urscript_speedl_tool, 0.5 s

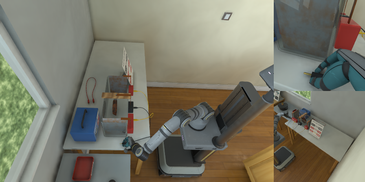R -22 1074 434, -61 79 6, 9 0 100, 4, tips 13 28 104, 13 53 105, 6 37 57. Base. Camera 1906, 5 76 65, 100 -7 0

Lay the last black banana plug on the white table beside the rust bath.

speedl(in_tool([0.024, -0.004, -0.059, 0.00, 0.00, 0.00]), a=5)
rq_move(245)
set_thumb([0.000, 0.000, 0.000])
set_index([0.000, 0.000, 0.000])
set_middle([0.000, 0.000, 0.004])
set_base([0.000, 0.000, 0.000])
